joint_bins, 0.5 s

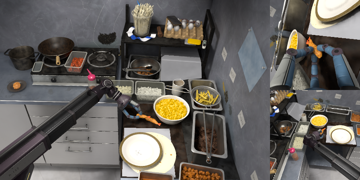R joints -55 148 151 -60 -82 -95, 665 514 50, 78 -38 -50, -45 22 -87, 16, tips 0 -13 144, 16 6 146, -16 7 145. Torso joints 593. Camera 620 -481 1104, 1 75 -66, 100 1 3

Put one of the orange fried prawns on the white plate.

127 128 128 126 128 129 2 128 128 128 128 128 128 128 128 128 128
